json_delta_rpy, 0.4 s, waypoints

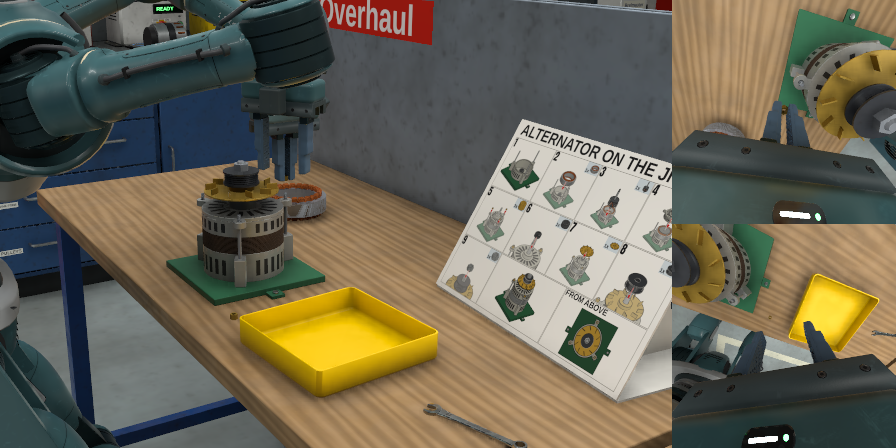R 390 -151 233, 0 0 -100, 65 -76 0, 54. L 485 64 156, -1 0 -100, -100 -9 0, 9. Base. Camera -105 -1289 547, 43 85 -31, 89 -45 1

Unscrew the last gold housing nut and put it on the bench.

{"right": {"position": {"x": 1.2, "y": 134.1, "z": -7.6}, "rotation": {"roll": 0.1, "pitch": 0.0, "yaw": -0.1}, "grip": 0.68}, "left": {"position": {"x": -16.3, "y": 105.5, "z": -88.6}, "rotation": {"roll": 0.1, "pitch": 0.0, "yaw": 0.0}, "grip": 0.00}, "base": {"forward": -0.1, "left": 0.0, "turn_left": 0.0}}
